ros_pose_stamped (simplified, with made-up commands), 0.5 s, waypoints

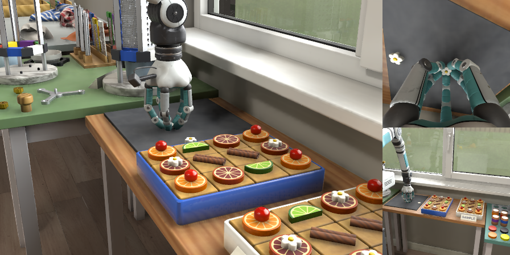R 594 34 24, 0 0 -100, 55 83 0, 20, tips 0 -18 147, 17 -6 147, 11 15 147, -11 15 147, -17 -6 148. Base. Camera 212 -940 400, 38 85 -35, 91 -41 -1
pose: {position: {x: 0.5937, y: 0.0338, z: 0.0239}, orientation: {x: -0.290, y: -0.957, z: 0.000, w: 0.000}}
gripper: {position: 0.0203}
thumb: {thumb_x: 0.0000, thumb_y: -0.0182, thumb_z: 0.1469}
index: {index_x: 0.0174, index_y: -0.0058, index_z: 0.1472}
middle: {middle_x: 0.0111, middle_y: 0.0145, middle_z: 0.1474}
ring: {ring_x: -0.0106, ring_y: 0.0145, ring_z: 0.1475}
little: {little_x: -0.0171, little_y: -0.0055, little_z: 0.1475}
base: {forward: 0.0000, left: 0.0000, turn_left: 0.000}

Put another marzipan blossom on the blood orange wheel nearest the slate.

pose: {position: {x: 0.5931, y: 0.0339, z: 0.0429}, orientation: {x: -0.289, y: -0.957, z: 0.000, w: 0.001}}
gripper: {position: 0.0039}
thumb: {thumb_x: 0.0000, thumb_y: -0.0141, thumb_z: 0.1449}
index: {index_x: 0.0114, index_y: -0.0038, index_z: 0.1432}
middle: {middle_x: 0.0060, middle_y: 0.0090, middle_z: 0.1439}
ring: {ring_x: -0.0068, ring_y: 0.0096, ring_z: 0.1434}
little: {little_x: -0.0113, little_y: -0.0036, little_z: 0.1435}
base: {forward: 0.0000, left: 0.0002, turn_left: 0.000}
